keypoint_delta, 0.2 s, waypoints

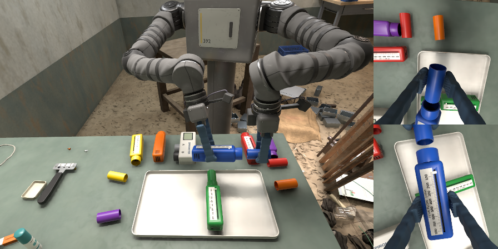R 48 464 467, 23 91 -36, -16 -33 -93, 43. L 194 455 445, 7 100 -1, -14 0 -99, 27. Camera 609, -3 60 80, 100 6 0

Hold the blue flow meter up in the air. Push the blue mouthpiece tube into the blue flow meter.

R500500501497496488501505512 L486500502502500512498500488
